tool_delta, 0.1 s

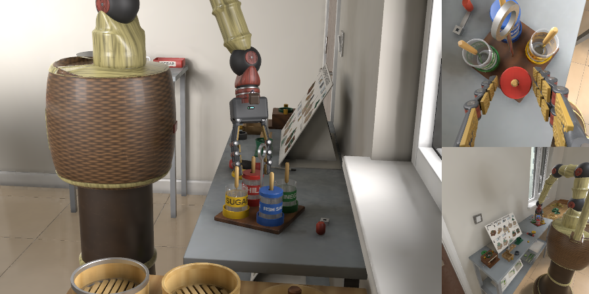R 85 498 1482, 7 92 -37, -98 0 -18, 62. Camera 603, 0 29 96, 100 -1 0

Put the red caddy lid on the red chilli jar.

R501500500500500500507
